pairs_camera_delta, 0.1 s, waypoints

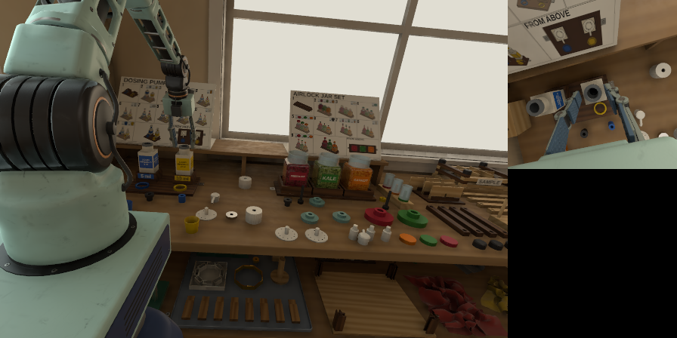R -269 -104 949, -7 79 60, 100 5 5, 55. Base. Camera 1289, 8 -93 -35

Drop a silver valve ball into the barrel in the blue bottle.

position x=+1 y=-14 z=-6 rotation rx=-0.1 ry=-0.1 rz=+0.3 | base forward=+0 left=+0 turn_left=+0.0
